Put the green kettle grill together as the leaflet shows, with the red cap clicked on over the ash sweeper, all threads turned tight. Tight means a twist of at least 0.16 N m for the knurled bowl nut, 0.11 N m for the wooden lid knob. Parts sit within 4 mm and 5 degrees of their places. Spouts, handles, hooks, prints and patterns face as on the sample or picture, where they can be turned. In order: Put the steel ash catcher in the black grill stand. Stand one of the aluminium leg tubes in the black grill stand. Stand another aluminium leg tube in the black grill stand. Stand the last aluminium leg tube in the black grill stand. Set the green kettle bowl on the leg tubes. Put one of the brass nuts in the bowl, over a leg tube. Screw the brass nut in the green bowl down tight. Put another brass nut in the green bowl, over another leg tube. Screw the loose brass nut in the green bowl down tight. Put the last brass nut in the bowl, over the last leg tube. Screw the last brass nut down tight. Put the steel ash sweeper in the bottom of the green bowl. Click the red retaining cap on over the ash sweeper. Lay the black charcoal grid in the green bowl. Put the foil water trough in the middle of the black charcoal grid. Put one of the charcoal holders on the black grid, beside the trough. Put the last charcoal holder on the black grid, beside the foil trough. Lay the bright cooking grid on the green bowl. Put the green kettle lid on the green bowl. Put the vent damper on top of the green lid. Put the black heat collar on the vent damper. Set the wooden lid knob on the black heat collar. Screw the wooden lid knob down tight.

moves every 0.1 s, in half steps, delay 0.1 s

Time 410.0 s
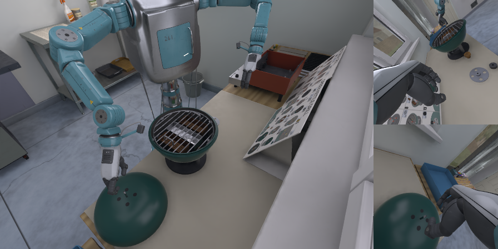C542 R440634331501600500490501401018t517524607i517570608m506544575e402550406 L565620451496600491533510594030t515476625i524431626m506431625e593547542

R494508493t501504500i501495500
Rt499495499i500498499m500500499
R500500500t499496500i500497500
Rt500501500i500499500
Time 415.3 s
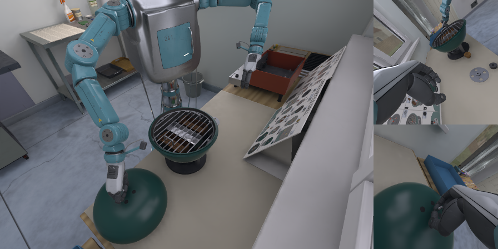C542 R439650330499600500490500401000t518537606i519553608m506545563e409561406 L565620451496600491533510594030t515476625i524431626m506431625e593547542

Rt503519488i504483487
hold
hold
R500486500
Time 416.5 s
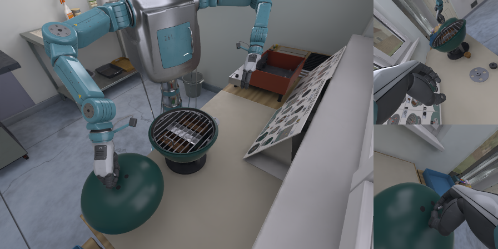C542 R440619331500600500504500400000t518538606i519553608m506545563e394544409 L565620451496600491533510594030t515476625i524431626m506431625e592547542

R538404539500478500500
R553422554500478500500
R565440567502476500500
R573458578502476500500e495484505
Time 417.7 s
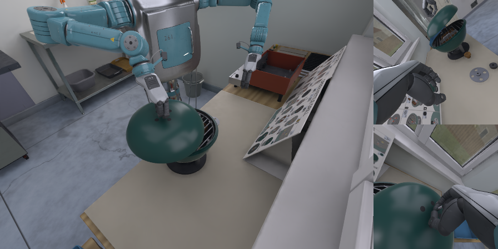C542 R478595371500600499547499412000t518538606i519553608m506545563e396534409 L565620451496600491533510594030t515476625i524431626m506431625e592547542

R550512556502488500500
R536516541500492500500
R525514527
R513508513502498500500
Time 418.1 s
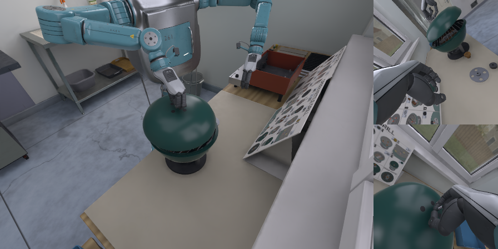C542 R489598383499600499554500416000t518538606i519553609m506545563e404534406 L565620451496600491533510594030t515476625i524431626m506431625e592547542

hold
hold
hold
hold
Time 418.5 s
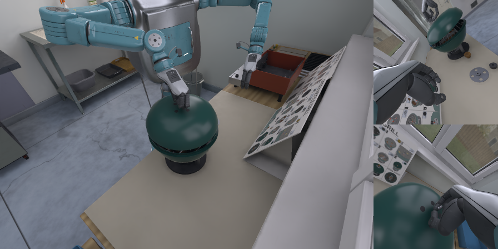C542 R490599384500600500555500416000t518538607i519553609m506545563e405535406 L565620451496600491533510594030t515476625i524431626m506431625e592547542

hold
hold
hold
R500496502
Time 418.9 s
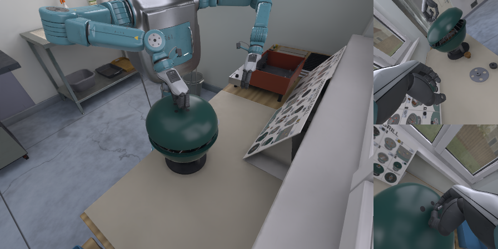C542 R490599384500600500555500416000t518538607i519553609m506545563e405535406 L565620451496600491533510594030t515476625i524431626m506431625e592547542

hold
hold
hold
R500498500
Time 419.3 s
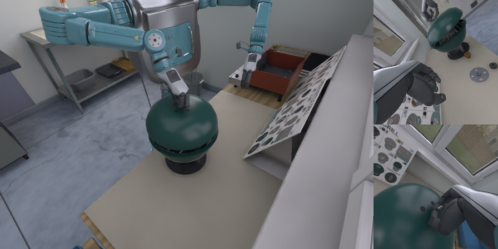C542 R490599385500600500555500416000t518538607i519553609m506545563e405535406 L565620451496600491533510594030t515476625i524431626m506431625e592547542

R500500500500498500500
R502504498
R502506498500498500500
R502508498500496500500
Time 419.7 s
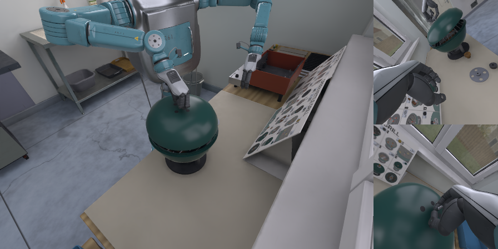C542 R490600384500600500555500417000t518538607i519553609m506545563e405535406 L565620451496600491533510594030t515476625i524431626m506431625e592547542

R502510498e500498500
R501510496500498498500e502502500
R502510498500498498500e502502500
R500514500500498500500
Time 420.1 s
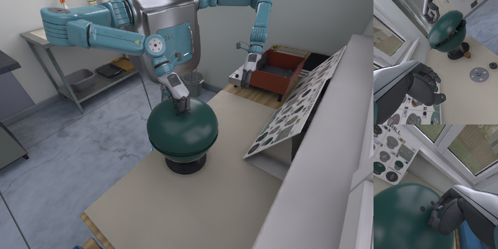C542 R491603383500600500557500418000t518538607i519553609m506545563e405536406 L565620451496600491533510594030t515476625i524431626m506431625e592547542

R500514502
R498514502t502518488i504482486
R498512502
R497510505
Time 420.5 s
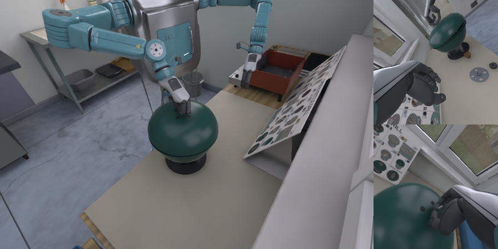C542 R491607384500600500558500418000t518538607i519553609m506545563e406537405 L565620451496600491533510594030t515476625i524431626m506431625e592547542

R497508507
R495508505
R497506505
R498502502
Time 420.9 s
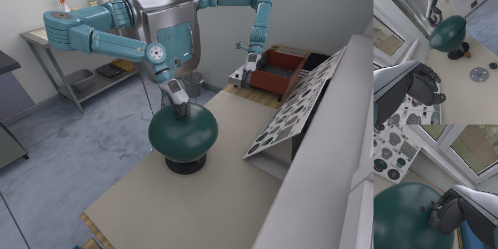C542 R490609384500600500558500418000t518537607i519553608m506545563e405538405 L565620451496600491533510594030t515476625i524431626m506431625e592547542

hold
hold
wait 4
R500504500t501510495i502490494
Rt499500500i500499500
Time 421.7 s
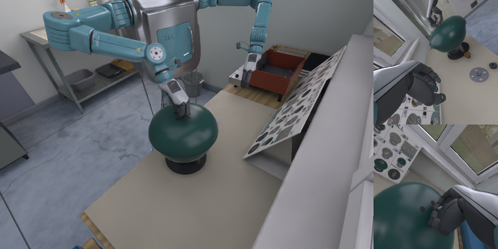C542 R490609385500600500558499418000t517537607i519553608m506545563e405538405 L565620451496599491533510594030t515476625i524431626m506431625e592547542

Rt500499500i500501500
Rt500498500i500502500
Rt501498500i500502500
Rt501497500i500503500
R500500500t500492499i499510500m500499504
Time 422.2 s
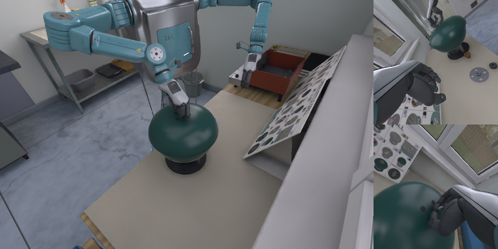C542 R490610385500600500558500418001t518534607i519555609m506545563e406539405 L565620451496600491533510594030t515476625i524431626m506431625e592547542

Rt500491500i499511499m500498507
Rt500495500i499508499m500499509
Rt500499500
Rt500502500m500501505
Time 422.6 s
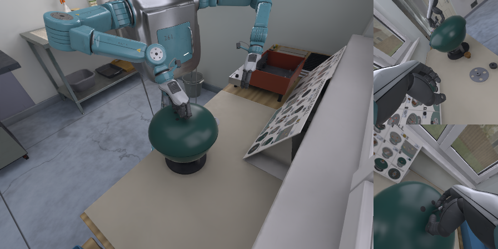C542 R490610385500600500558500418013t518527607i518565608m506543570e406539405 L565620451496599491533510594030t515476625i524431626m506431625e592547542

hold
hold
R500492500
R500482500
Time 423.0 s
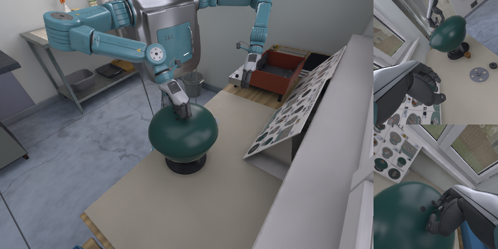C542 R490609385500600500558500418012t518528607i518566608m506544574e405539405 L565620451496599491533510594030t515476625i524431626m506431625e592547542

R500466500
R503456503500498500500t499497500i499503500
R514456517500494500500t499494500i499506500
R528466535500490500500i499505500e520474499
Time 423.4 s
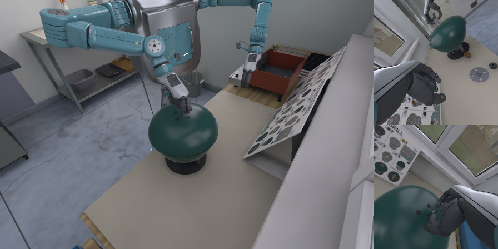C542 R491601386500600500559500419015t517526607i517569608m506544574e405535406 L565620451496599491533510594030t515476625i524431626m506431625e592547542

R543490556500484500500
R553514570500478500500
R557538581500474500500
R556550584500472500500
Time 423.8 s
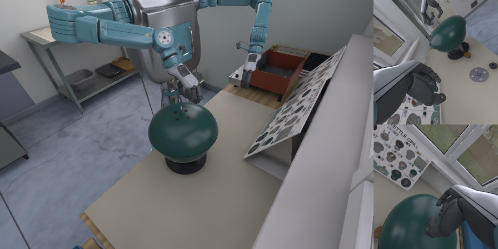C542 R501603400500600500570500429020t517523607i517571608m506544574e414534404 L565620451496600491533510594030t515476625i524431626m506431625e592547542

R552560583500472500500e562526492
R546566578502470500500e565530497
R543574572502470500500e559540499
R540580569500470500500e558546501
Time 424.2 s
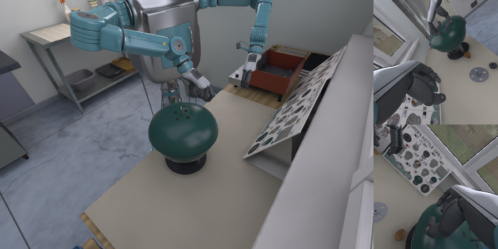C542 R512616416500600500584500445020t517523607i517571608m506544574e428541403 L565619451497599491533510594030t515476625i524431626m506431625e592547542

R535586566500468500500
R535588562500470498500
R532590558502472498500
R529588557502472500500e547560518
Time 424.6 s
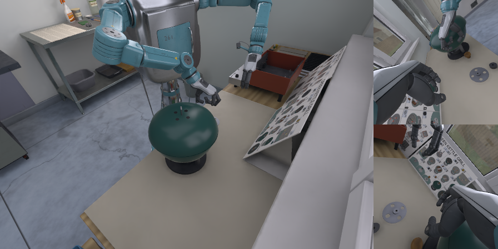C542 R519635429500600500594500465020t517523607i517571608m506544574e439554405 L565620451497600491533510594030t515476625i524431626m506431625e592547542

R528584551500474500500e546554522
R525580548500478498500e543556525
R521574540500484498500
R518564533500486500500
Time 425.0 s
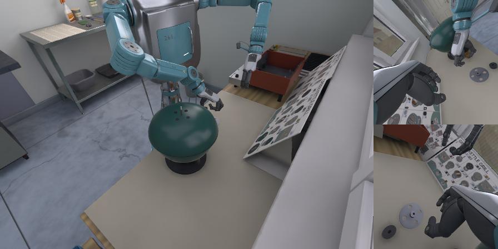C542 R524652439500600500598500480020t517523607i517571608m506544574e448565410 L565620451496600491533510594030t515476625i524431626m506431625e592547542

R512546524500490500500
R507530515500494500500
R503516505
hold
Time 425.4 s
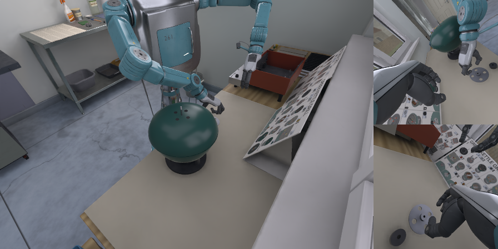C542 R526659443499600500599501486020t517523607i517571608m506544574e451571413 L565620451496599491533510594030t515476625i524431626m506431625e592547542

hold
R500500500
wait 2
R500508500
R500520500
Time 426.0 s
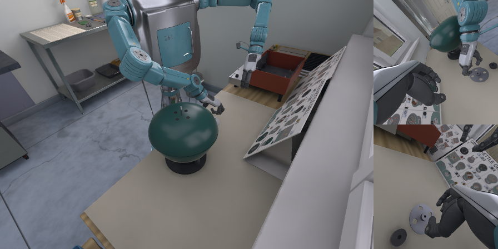C542 R526660443500600500599500485020t517523607i517571608m506544574e451571413 L565620451496599491533510594030t515476625i524431626m506431625e592547542

R500538498
R500550498e502534516
R500552500500500498500e502534518
R500546500
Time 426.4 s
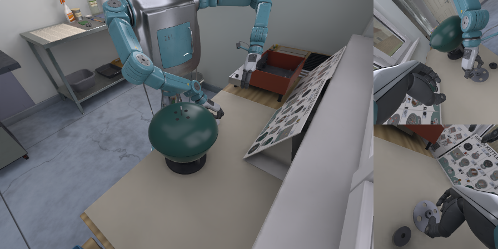C542 R526668443500600500599500485020t517523607i517571608m506544574e451576416 L565620451496600491533510594030t515476625i524431626m506431625e592547542

R500532500
R500518500
R500508500
hold
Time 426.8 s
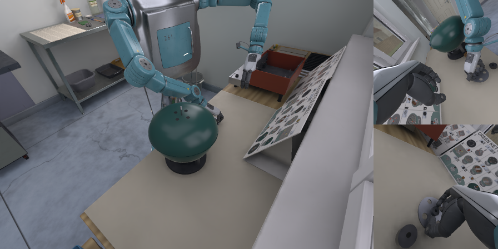C542 R527673443501600500599499485020t517523606i517571607m506544574e451581418 L565619451497599491533510594030t515476625i524431626m506431625e592547542

Rt500503500i500498501
Rt501505500i501496501
hold
Ri500496500
Ri500496501
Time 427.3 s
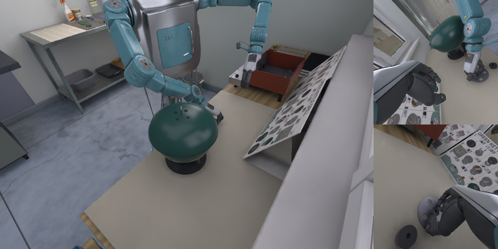C542 R527673443501600500599499485014t517526606i518567607m506544574e451581418 L565620451496599491533510594030t515476625i524431626m506431625e592547542

Rt500502501i500496501
Rt500502501i500496501
Rt500499501i500496501
Rt500498500i500496500
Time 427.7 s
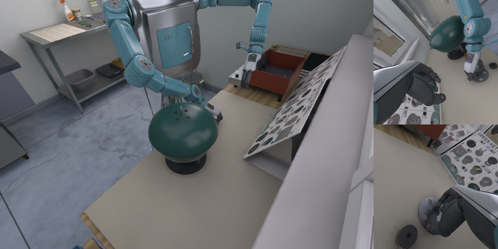C542 R527673443501600500599499485011t517528606i518563607m506544574e451581418 L565620451497599491533510594030t515476625i524431626m506431625e592547542

Ri500495500
Rt500502500i500499500
Rt500506499i500498499m500500498
Rt501508498i501496498m500500497
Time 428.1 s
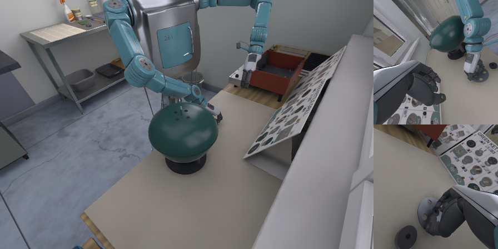C542 R527673443501600500599499485009t517528606i518561607m506544574e451581418 L565620451496599491533510594030t515476625i524431626m506431625e592547542

Rt501507498i501495498m500500497
Rt501507498i501493498m500500497
Rm500500497
Rm500500497
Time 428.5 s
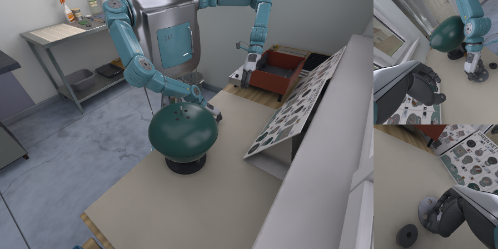C542 R526673443501600500599499485008t517530606i518562607m506544570e451581418 L565619451497599491533510594030t515476625i524431626m506431625e592547542

hold
Rm500500497
hold
R500504498
R500496498m500500497
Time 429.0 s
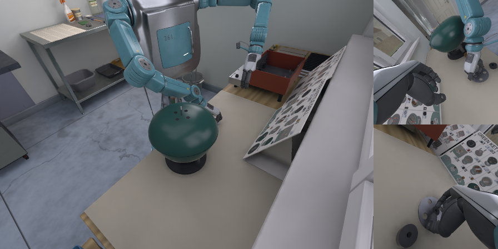C542 R526673443501600500599499485008t517530607i518562608m506544566e451581418 L565620451497599491533510594030t515476625i524431626m506431625e592547542

R497478497
R494450493
R491424486500498500500i501492496m500501499e491438467
R487406478500496500500e485420460
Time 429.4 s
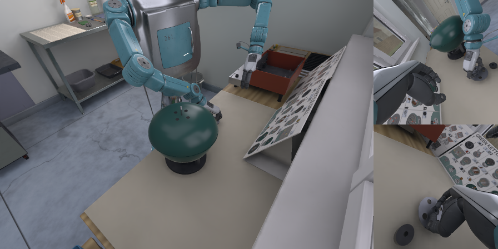C542 R526666442501600500599499485008t517530607i518562608m506544563e449574414 L565620451496599491533510594030t515476625i524431626m506431625e592547542

R484396473e479410462
R481394471500496502500e472406465
R479392470500496502500e469400472
R476392468500496502500e466398479
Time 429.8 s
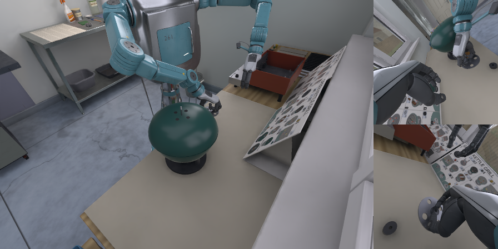C542 R522645436501600500599499488008t517530607i518561608m506545563e444555407 L565620451496599491533510594030t515476625i524431626m506431625e592547542

R478394466500494500500e462396486
R475396463502494500500
R474398457502494500500e444414496
R468406450500496502500e430438499
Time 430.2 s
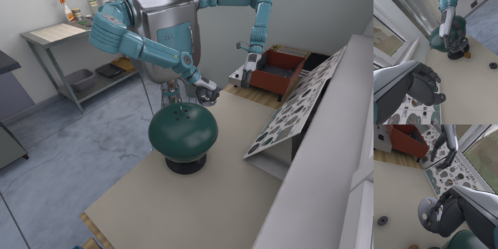C542 R518625430501600500600499491008t517530607i518561608m506545563e437539405 L565619451496599491533510594030t515476625i524431626m506431625e592547542

R464414441500496502500e420464500
R457424430500494502500e412480502
R454434424500494500500e419484506
R451442419500494500500e426490509
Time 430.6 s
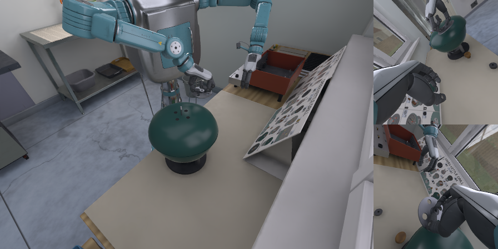C542 R510607418500600500600500495008t517530607i518561608m506545563e420530405 L565620451496599491533510594030t515476625i524431626m506431625e592547542

R451450419500494502500
R451456419
R454468422500496500500
R456480426500496500500
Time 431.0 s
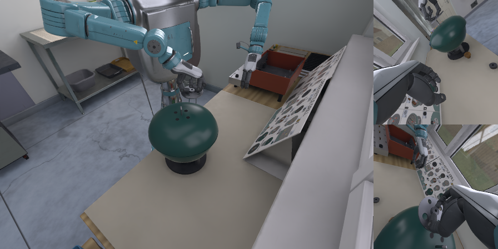C542 R498595399501600500600499498008t517530607i518561608m506545563e404531407 L565620451496599491533510594030t515476625i524431626m506431625e592547542

R463492437
R473500453
R483502469500498500500
R492502483
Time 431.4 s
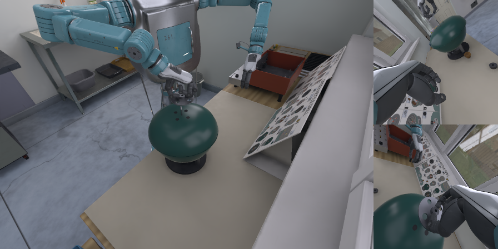C542 R491593387501600501600499500008t517530607i518561608m506545563e400534407 L565620451496599491533510594030t515476625i524431626m506431625e592547542

hold
R500500498498500500500
R500500500
hold
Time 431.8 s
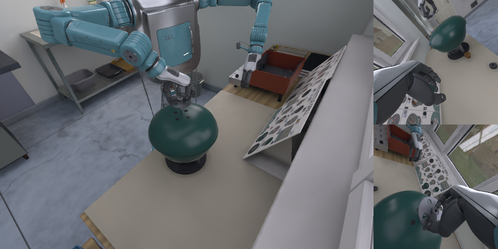C542 R491593385501600500600499501008t517530607i518561608m506545563e400534407 L565620451496599491533510594030t515476625i524431626m506431625e592547542

hold
hold
R500506500
R500512500
R500520500498502500500e506498499
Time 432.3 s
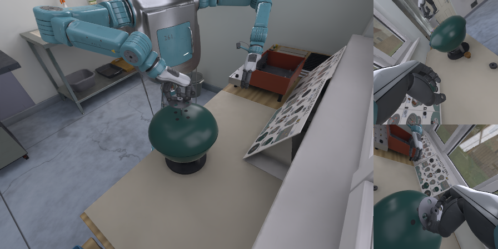C542 R491594385501600500600499501008t517530607i518561608m506545563e400534407 L565620451496599491533510594030t515476625i524431626m506431625e592547542

R500526500
R500526500
R500526500
R500522500
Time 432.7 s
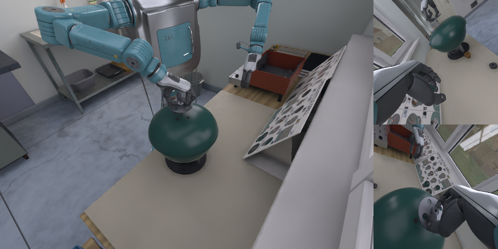C542 R491600385501600499600499500008t517530607i518561608m506545563e401535407 L565620451496600491533510594030t515476625i524431626m506431625e592547542

R500516500
hold
hold
hold
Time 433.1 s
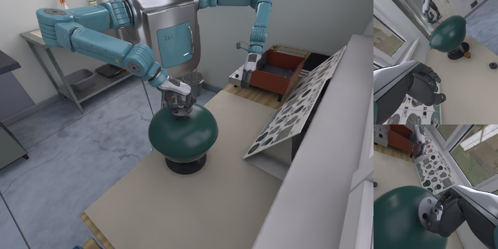C542 R491602385500600499600500500008t517530607i518561608m506545563e401536407 L565620451496599491533510594030t515476625i524431626m506431625e592547542

R500508500
R500516500
R500526500
R500530500
R500526500
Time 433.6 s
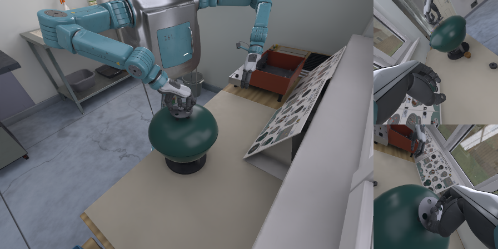C542 R491606385500600499600500500008t517530607i518561608m506545563e402538406 L565620451496600491533510594030t515476625i524431626m506431625e592547542

R500518500t500504498i501494497
R500510500t500501499i500498499
Rt500499500i500501500
Rt500498500i500501500
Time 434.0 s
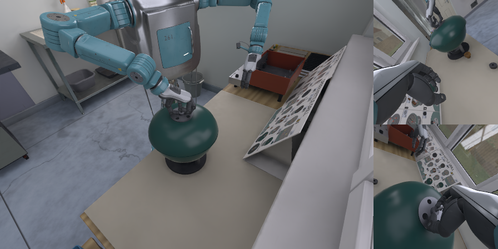C542 R491609385500600499600500500008t517530607i518562608m506545563e402539406 L565620451496600491533510594030t515476625i524431626m506431625e592547542

Rt500497501i500502500
Rt500497500i500502500
Rt499494500i499506499m500500502
Ri499507500m500499506
